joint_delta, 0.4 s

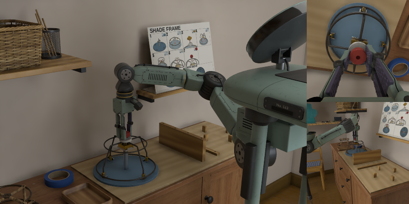R joints 21 113 -81 90 114 -99 56, 681 243 178, 0 0 -100, -29 96 0, 33. Torso joints 588. Camera -608 977 761, 79 -53 -29, -56 -83 1

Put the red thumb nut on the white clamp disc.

R502515488504510513683467
